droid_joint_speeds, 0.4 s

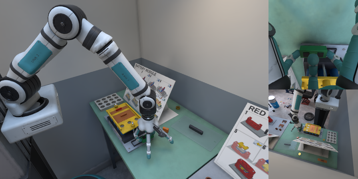R joints 30 46 103 7 34 -165, 514 -244 50, 0 8 -100, -63 77 6, 106, tips 0 -119 127, 110 -36 131, 25 35 147, 12 -17 93, -40 -14 146. Torso joints 801. Base. Camera 234 -721 656, 38 78 -49, 87 -48 -10

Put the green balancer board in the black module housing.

[-0.01, -0.13, 0.36, 0.05, -0.25, -0.02, 0.43, 0.000, 0.000, 0.000, 0.000, 0.000, 0.000, 0.000, 0.000, 0.000, 0.000, 0.000, 0.000, 0.000, 0.000, 0.000, 0.000, 0.000, 0.000, 0.000]
